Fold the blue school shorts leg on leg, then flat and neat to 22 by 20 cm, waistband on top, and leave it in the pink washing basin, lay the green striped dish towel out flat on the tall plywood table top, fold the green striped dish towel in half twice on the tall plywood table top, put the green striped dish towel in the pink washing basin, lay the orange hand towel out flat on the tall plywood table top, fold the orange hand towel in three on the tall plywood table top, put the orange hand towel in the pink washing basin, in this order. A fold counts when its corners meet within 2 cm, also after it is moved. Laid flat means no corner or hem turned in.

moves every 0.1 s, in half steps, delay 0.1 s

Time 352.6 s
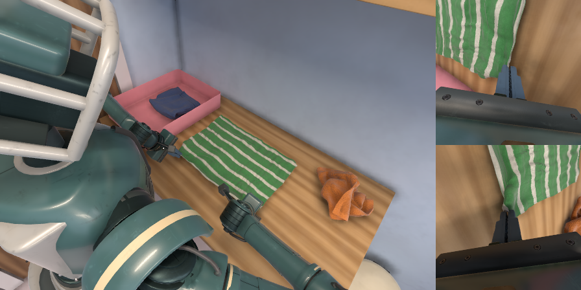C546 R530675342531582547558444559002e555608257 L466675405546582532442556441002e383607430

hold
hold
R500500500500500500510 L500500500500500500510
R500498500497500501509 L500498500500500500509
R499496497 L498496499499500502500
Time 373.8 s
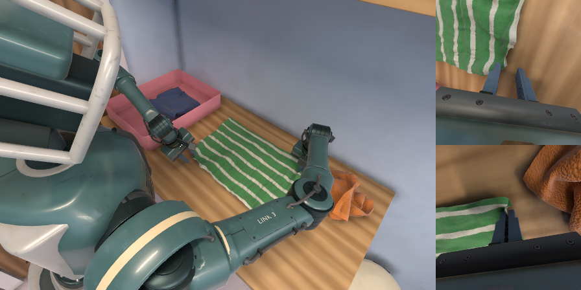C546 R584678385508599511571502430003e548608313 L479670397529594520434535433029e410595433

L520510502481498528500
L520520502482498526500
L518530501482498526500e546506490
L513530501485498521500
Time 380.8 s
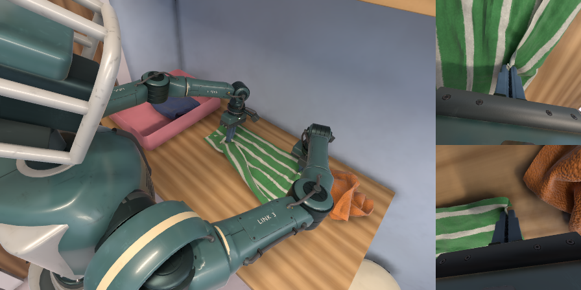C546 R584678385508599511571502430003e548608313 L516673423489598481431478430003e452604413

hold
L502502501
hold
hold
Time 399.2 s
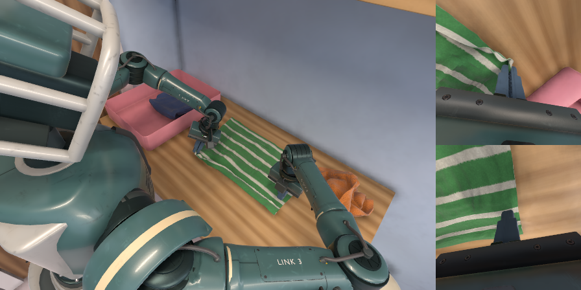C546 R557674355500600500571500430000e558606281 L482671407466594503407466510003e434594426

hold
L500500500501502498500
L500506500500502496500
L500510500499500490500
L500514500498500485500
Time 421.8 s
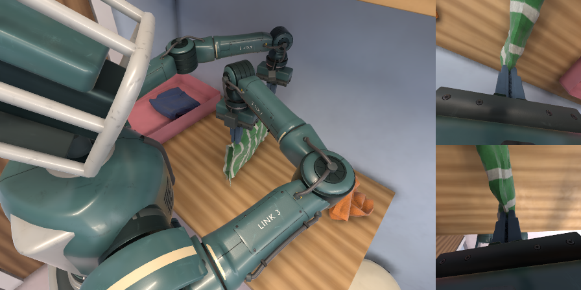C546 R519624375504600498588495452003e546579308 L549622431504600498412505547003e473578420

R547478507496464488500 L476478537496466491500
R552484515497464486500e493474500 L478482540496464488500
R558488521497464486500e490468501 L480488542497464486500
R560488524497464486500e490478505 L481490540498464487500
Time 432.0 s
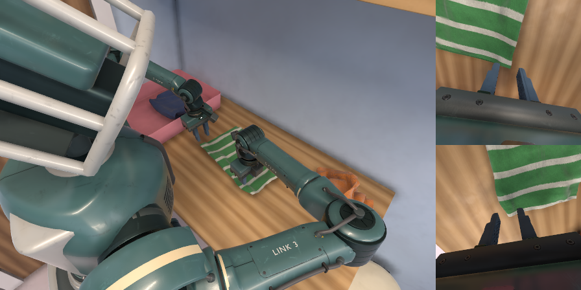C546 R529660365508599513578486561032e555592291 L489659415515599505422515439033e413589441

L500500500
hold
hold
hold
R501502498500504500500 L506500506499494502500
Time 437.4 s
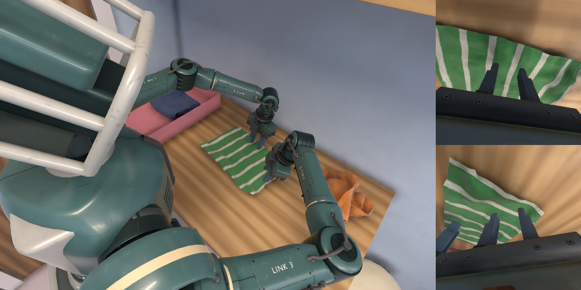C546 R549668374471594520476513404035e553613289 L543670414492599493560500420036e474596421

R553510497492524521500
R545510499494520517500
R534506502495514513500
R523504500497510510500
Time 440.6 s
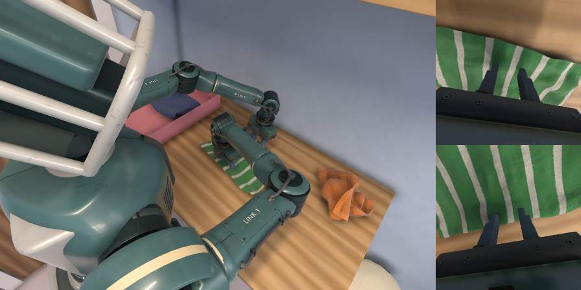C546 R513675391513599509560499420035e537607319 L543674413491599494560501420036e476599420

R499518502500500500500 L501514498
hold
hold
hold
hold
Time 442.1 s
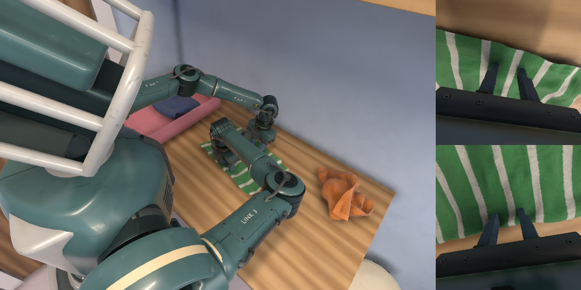C546 R513678391513599509560500420035e537609319 L543677413492599494560500420036e476600419

R501506498
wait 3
R501506498
L500506500
R503506499500500500494 L500506500499500502493
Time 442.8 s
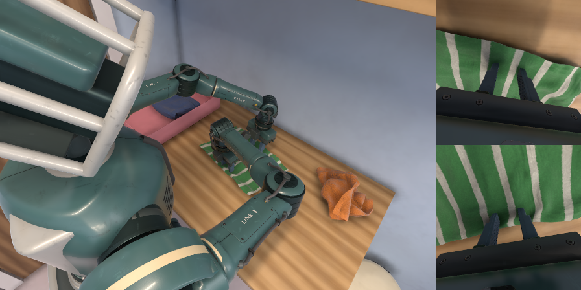C546 R513679391513599509560500420035e537609319 L543677413492600494560500420036e476600420

L498508499
hold
hold
hold
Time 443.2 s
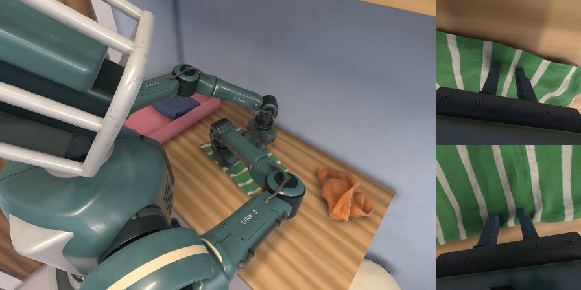C546 R513679391513599510560500420035e537609319 L543677413492599494560500420029e476601419

hold
hold
L499506502502500501503
R501508498497500501495 L499508502502500501495
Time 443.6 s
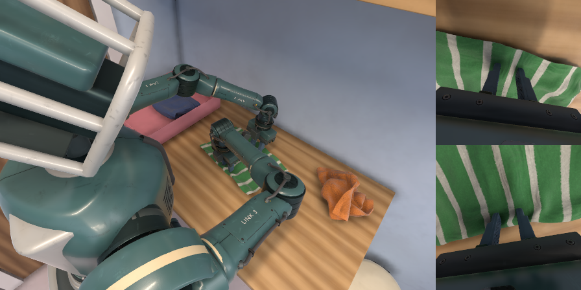C546 R514679391513599510560500420030e537609319 L543677413492600494560500420032e476600419

L498508499500500500490
R500506500 L498508499499500502493
R500506500500500500500 L499506502499500502504
R501506498500500500494 L499508502499500502497
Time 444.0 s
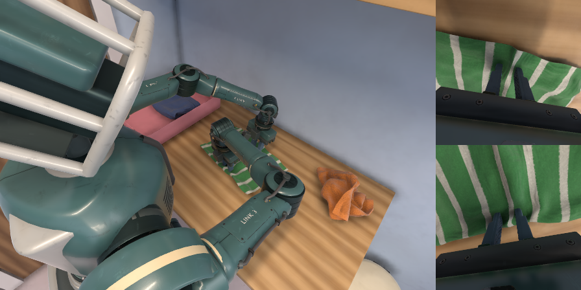C546 R514679391513599509560500420025e536609319 L543677413492599494560500420026e476600419

hold
hold
L497508501
R500508500500500500495 L497508501502500501493
hold
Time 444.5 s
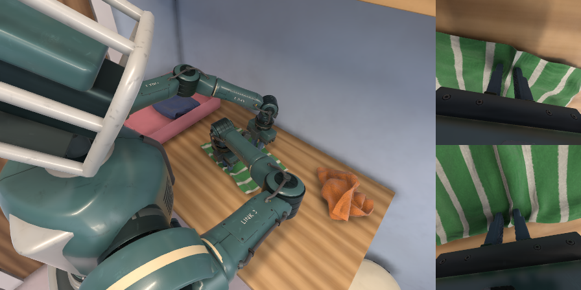C546 R514679391513599509560500420016e537609319 L543677413492599494560500420016e476600419

hold
R501506498
R501506498498500499495 L499506502499500502496
hold
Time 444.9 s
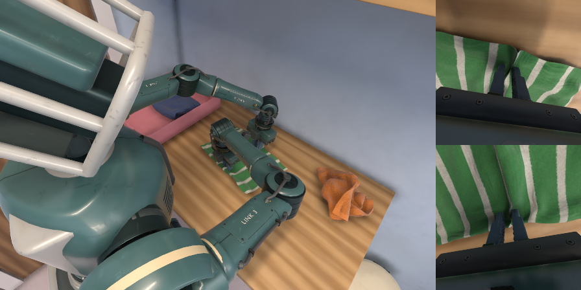C546 R514679391513599509560500420011e537609319 L543677413492599494560500420010e476600419

R500508500 L497508501
R500508500499500502500
R500506500499500502497 L499508502500500500497
R500506500500500500497 L499508502500500500497
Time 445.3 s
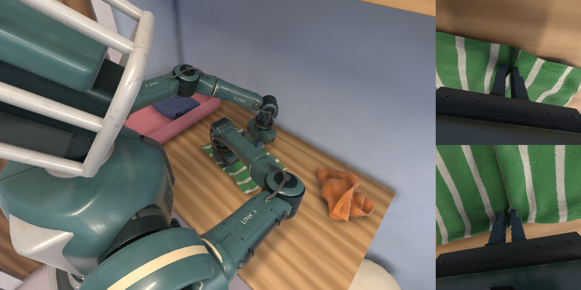C546 R514679391513599509560500420006e536609319 L543677413492599494560500420005e476601419

R501508498500500500500 L497508501500500500503
hold
L500508500501500503495
hold
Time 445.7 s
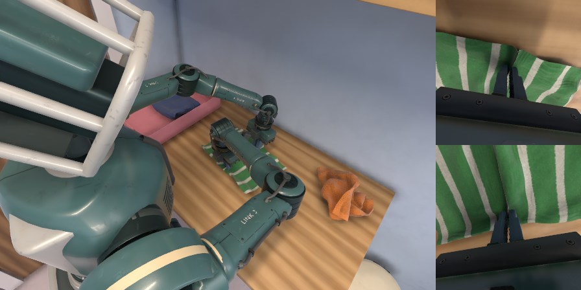C546 R514679391513599509560500420006e537609319 L543677413492600494560500420004e476600419

R501506498
L497508501
R501508498500500500495
hold
hold
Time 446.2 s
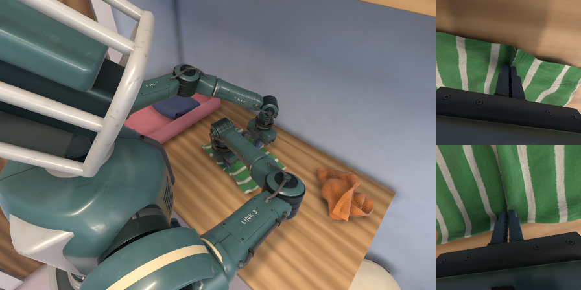C546 R514679391513599510560500420002e537609319 L543677413492600494560500420002e476600419

R500506500497500501500
hold
R501508498
hold
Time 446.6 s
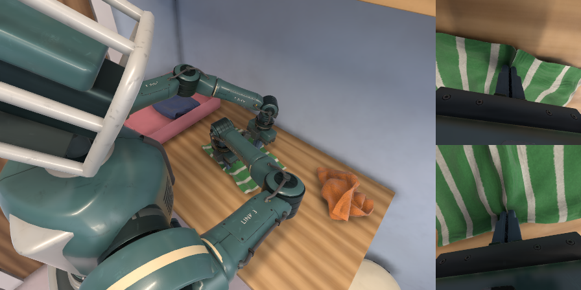C546 R514679391513599509560500420002e536609319 L543677413492600494560500420002e476600419

hold
L497508501500500500510
L496508502500500500506
L498506503499500502507
L499506502
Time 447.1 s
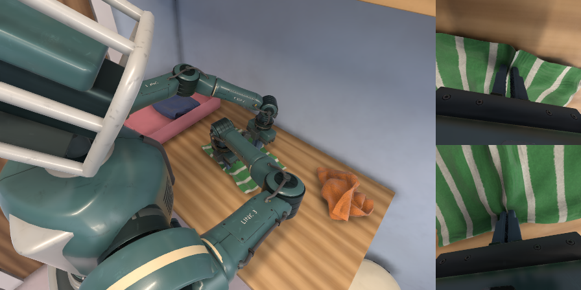C546 R514679391513599509560500420002e537609319 L543677413492600494560500420007e475600420

hold
L497506501
L497506501500500500505
L499506502
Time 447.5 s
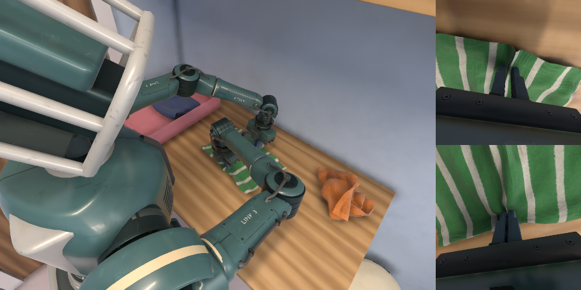C546 R514679391513599509560500420002e537609319 L543677413492599494560500420015e475600420

L499506502
hold
L499506502500500500505
hold
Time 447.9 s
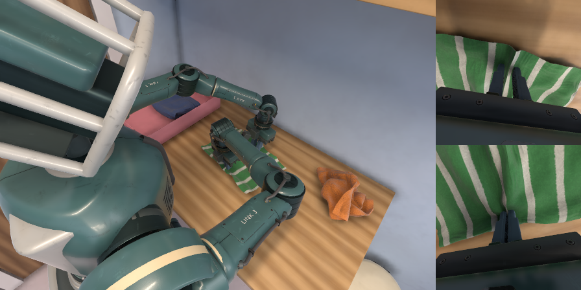C546 R514679391513599509560500420002e537609319 L543677414492600494560500420021e475600420

hold
hold
L499504502499500502505
hold
L500506500
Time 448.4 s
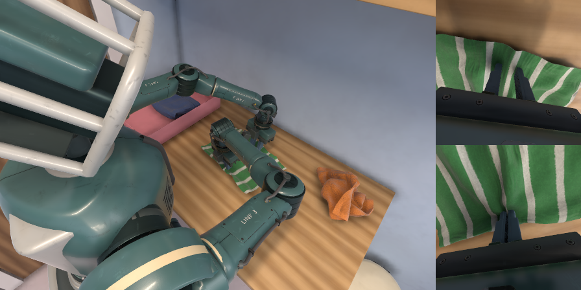C546 R514679391513599509560500420002e537609319 L543677414492599494560500420026e475600420

hold
L497506501500500500505
hold
hold
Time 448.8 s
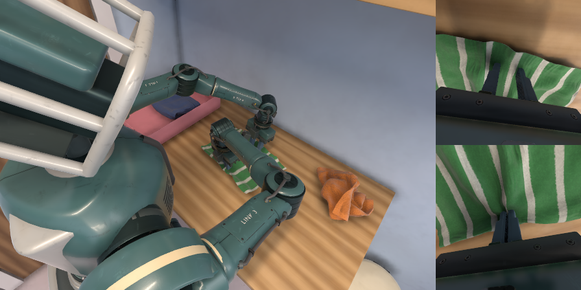C546 R514679391513599509560500420002e537609319 L542677414492599494561500420030e475600420

hold
L499506502502500501504
hold
hold
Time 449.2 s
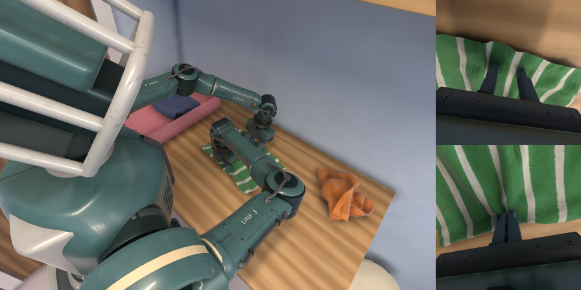C546 R514679391513599509560500420002e537609319 L542677414492600494561500420034e475600420

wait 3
L498504503501500503504
L497502505502500504509
L497502505504500505500
L496502502505502503506
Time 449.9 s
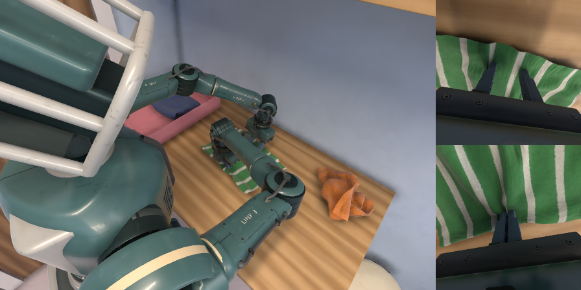C546 R514679391513599509560500420002e537609319 L542677415490599495561502420043e475600420

L495502504
L495504504502500501508
L496504507
L494504506501500503507
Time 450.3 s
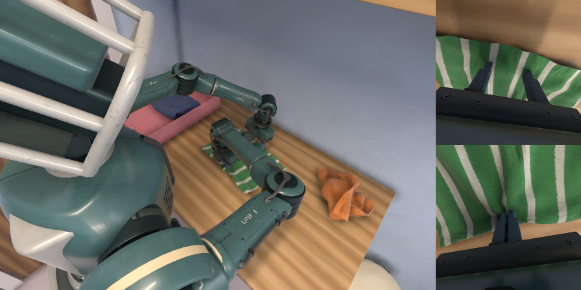C546 R514679391513599509560500420002e537609319 L541676416490599497560504420057e475600420

L493504508
L494504506500500500507
L495504509
L496504507502500501507
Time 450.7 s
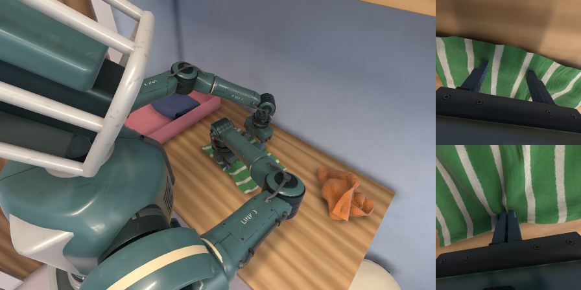C546 R514679391513599509560500420002e537609319 L540676417490599497560504420070e474599422

L493502508501500503500
L494504506499500502508
L493504508
L494504506502500501507
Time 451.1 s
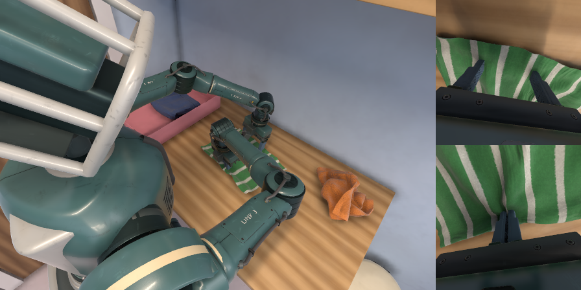C546 R514679391513599509560500420002e537609319 L539676419490599497560504420085e473599422

L495502509
L496504507502500501507
L493504508
L493504508499500502506
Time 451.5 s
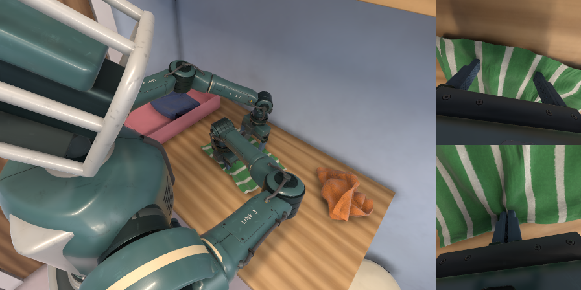C546 R514679391513599509560500420002e537609319 L538676420490599497560504420098e472599423

L495504509
L496504507502500501505
L494502506502500501500
L495504504
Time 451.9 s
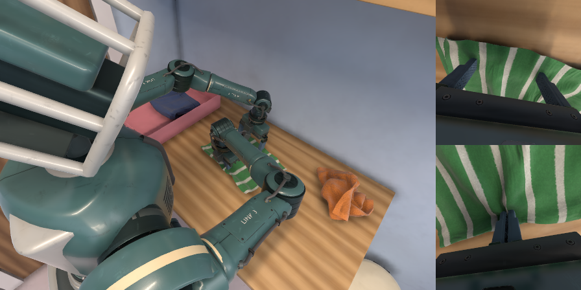C546 R514679391513599509560500420002e537609319 L537676421490599497560504420109e471599424

L497504505
hold
hold
hold
L500496500
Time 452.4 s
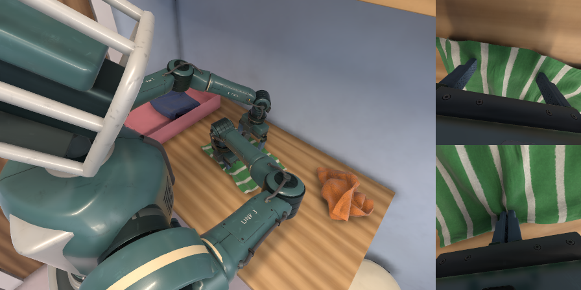C546 R514679391513599509560500420002e537609319 L537676421490599497560504420109e470599424

L502490501502500501493
L505486499
L508486495500500500489
L512488491499500497500
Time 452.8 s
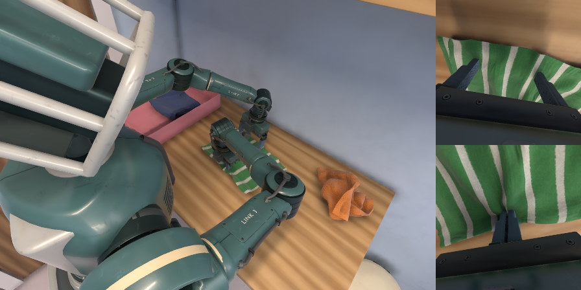C546 R514679391513599509560500420002e537609319 L537674421490599497560504420093e471598424

L515492490500500496488
L519494488501500494500
L520494486501502494489
L520496486501502494500
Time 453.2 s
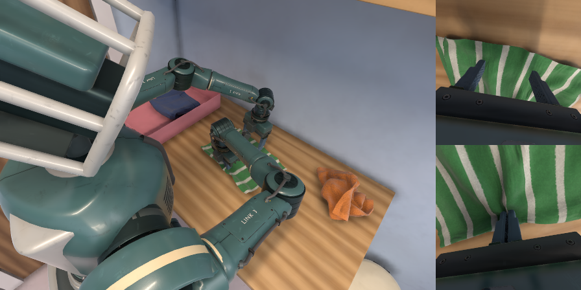C546 R514679391513599509560500420002e537609319 L541672419493600498560502420073e472597423

L521498489501500494489
L520502491
L518506490499500497493
L514508492
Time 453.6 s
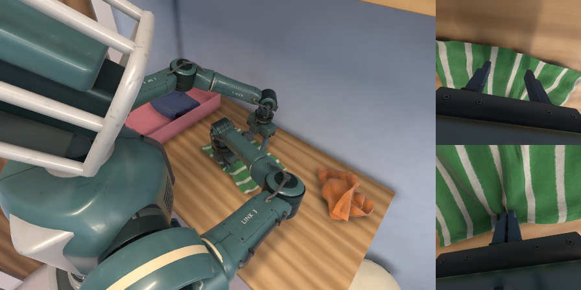C546 R514679391513599509560500420002e537609319 L545672416497600498560501420056e474597421

L512508496500500500500
hold
L503504499
hold
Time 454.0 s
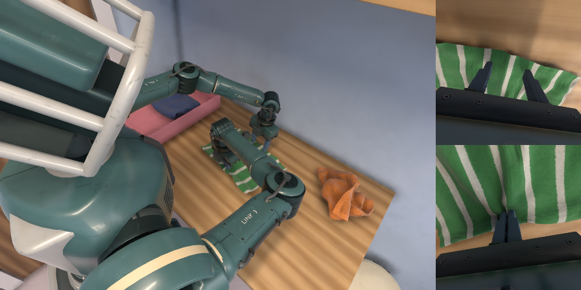C546 R514679391513599509560500420002e537609319 L546673415497600498560501420056e476598420

hold
L499504502
L501508503
L501512503
L501510503
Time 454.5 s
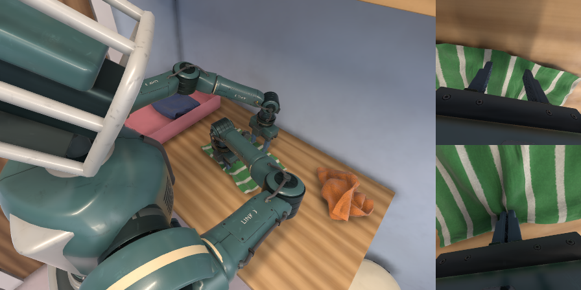C546 R514679391513599509560500420002e537609319 L546674416497600498560501420056e476599419

L499510502
L499510502
hold
hold
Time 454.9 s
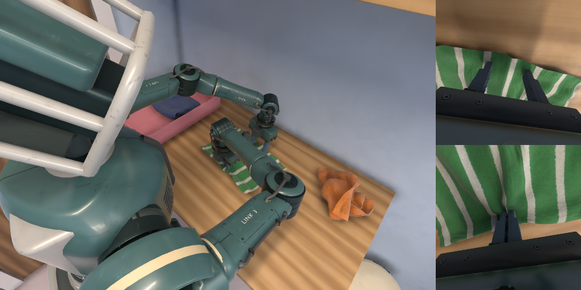C546 R514679391513599509560500420002e537609319 L546676416496600498560501420056e476600419

hold
L500502500
L500506500498500499500
L500510500
L500512500
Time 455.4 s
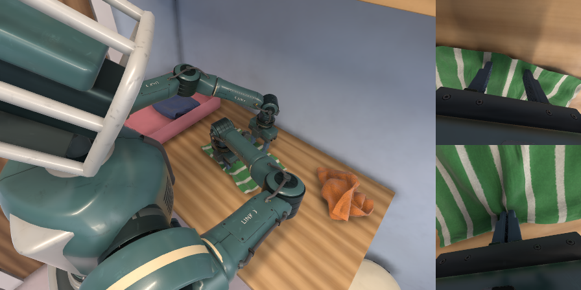C546 R514679391513599509560500420002e537609319 L546677416497600498560500420056e476601419

L500512500
hold
hold
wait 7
L500510500502500501494
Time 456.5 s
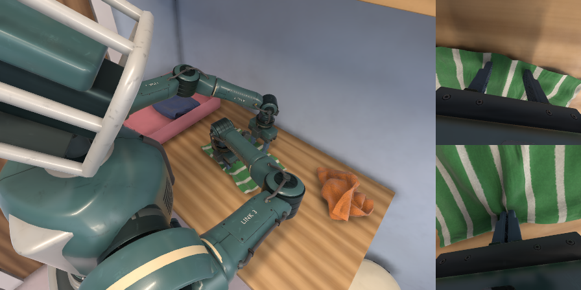C546 R514679391513599509560500420002e537609319 L546677416498600497560499420056e476601419

hold
L497512501
hold
L496512502501500503496
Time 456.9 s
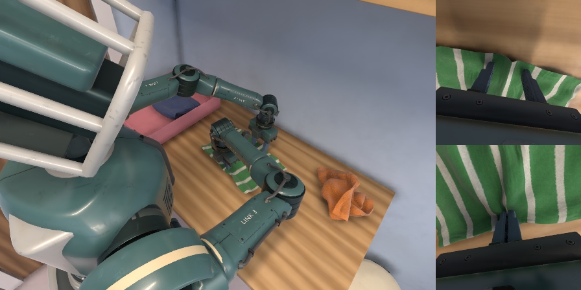C546 R514679391513599509560500420002e537609319 L547677416498600498560499420051e476601420

hold
hold
hold
L496510502501500503496
L496512502
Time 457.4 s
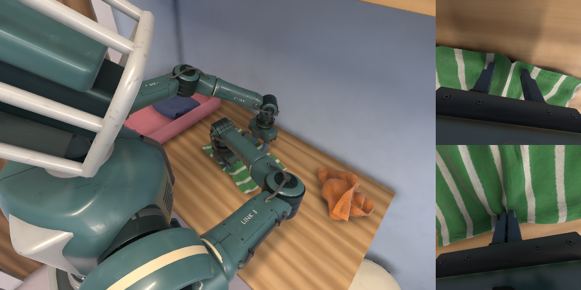C546 R514679391513599509560500420002e537609319 L547677416498600498560499420044e476601419

hold
hold
L496512502501500503495
hold
hold
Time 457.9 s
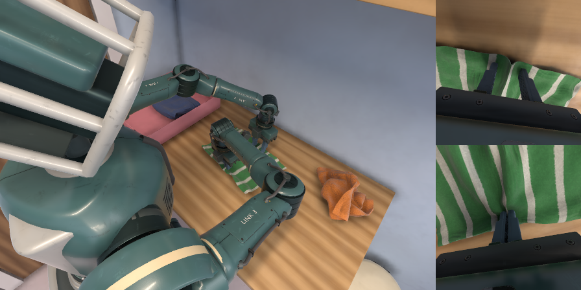C546 R514679391513599509560500420002e537609319 L547677416498600498560499420039e476601419

hold
L497512501501500503496
hold
hold
L496512502
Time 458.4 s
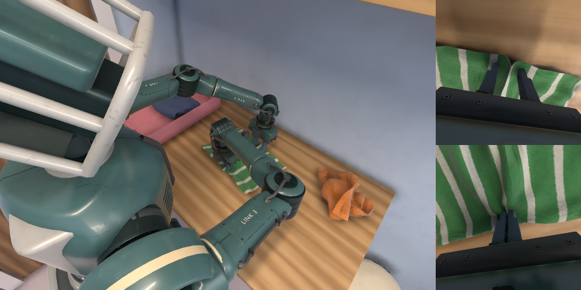C546 R514679391513599509560500420002e537609319 L547677416498600498560500420035e476601419

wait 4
L496512502501500503495
hold
hold
hold
L496512502501500503494
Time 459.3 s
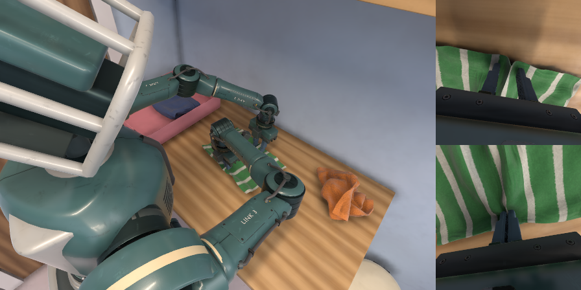C546 R514679391513599509560500420002e537609319 L547677416498600498560500420031e476601419

hold
hold
hold
L497512501501500503495
hold
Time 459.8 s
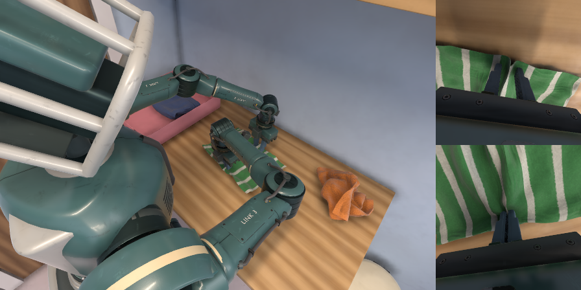C546 R514679391513599509560500420002e537609319 L547677416498600498560500420021e476601419

hold
hold
L496512502499500502494
hold
hold
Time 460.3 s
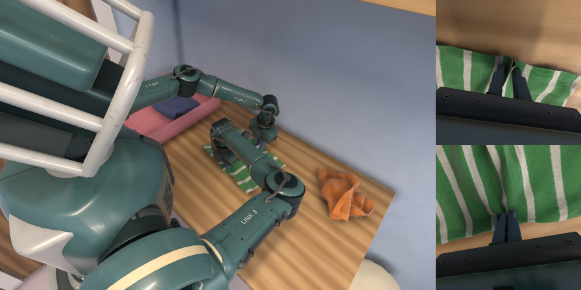C546 R514679391513599509560500420002e537609319 L547677416498600498560499420016e476601419

hold
L496512502501500503495
hold
hold
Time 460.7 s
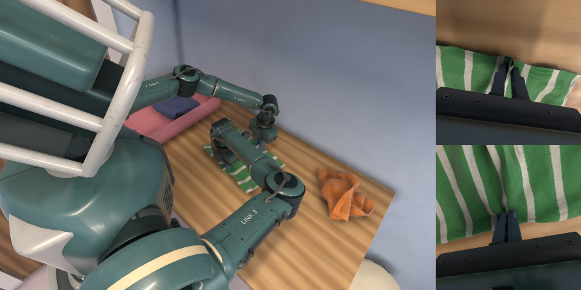C546 R514679391513599509560500420002e537609319 L547677416498600498559499420012e476601419

hold
L495512501502498501496
hold
L496510502501500503500
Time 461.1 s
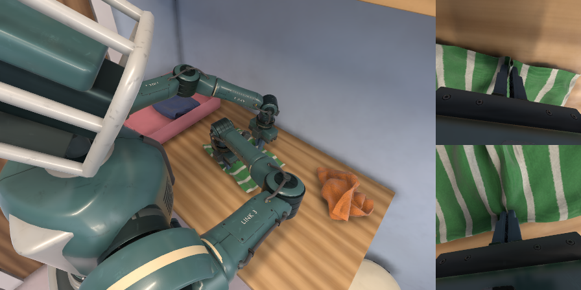C546 R514679391513599509560500420002e537609319 L547677416499600498560500420006e476601420

L496512502
hold
hold
hold
hold
hold
hold
hold
hold
hold
hold
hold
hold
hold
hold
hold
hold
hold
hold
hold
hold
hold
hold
L496510502
hold
L496512502
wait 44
L496510502
hold
L496512502
hold
hold
hold
hold
hold
hold
hold
hold
hold
hold
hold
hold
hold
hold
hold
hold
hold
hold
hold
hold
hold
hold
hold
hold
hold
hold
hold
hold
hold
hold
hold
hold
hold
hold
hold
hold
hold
L497512501499500502504
hold
